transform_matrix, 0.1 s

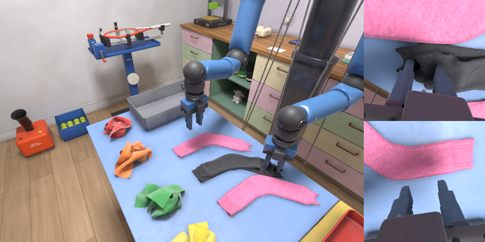R 471 -100 102, 0 0 -100, 100 0 0, 40. L 325 185 16, 0 0 -100, 50 -87 1, 31. Base. Camera 850 402 607, -42 -66 -62, -83 56 -3
right matrix: -0.003 1.000 -0.002 0.471 1.000 0.003 0.003 -0.100 0.003 -0.002 -1.000 0.102; gripper: 0.040
left matrix: 0.867 0.499 0.004 0.325 0.499 -0.867 -0.005 0.185 0.002 0.006 -1.000 0.016; gripper: 0.031
base: 0.000 0.000 0.000

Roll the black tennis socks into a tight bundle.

right matrix: -0.005 1.000 -0.003 0.472 1.000 0.005 0.002 -0.100 0.002 -0.003 -1.000 0.102
left matrix: 0.867 0.499 0.001 0.327 0.499 -0.867 0.005 0.183 0.004 -0.004 -1.000 0.014; gripper: 0.025
